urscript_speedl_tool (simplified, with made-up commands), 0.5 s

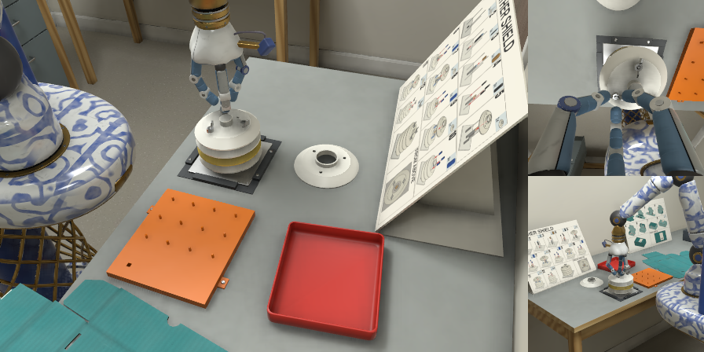R -102 498 728, 0 100 0, -75 0 -67, 21, tips 0 -18 146, 16 9 147, -16 9 146. Base. Camera 614, -4 69 72, 100 6 0

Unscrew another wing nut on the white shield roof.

speedl(in_tool([0.002, 0.000, 0.017, 0.00, 0.00, 0.16]), a=5)
rq_move(224)
set_thumb([0.000, 0.005, 0.000])
set_index([-0.007, -0.004, 0.001])
set_middle([0.004, -0.002, 0.000])
set_base([0.000, 0.000, 0.000])
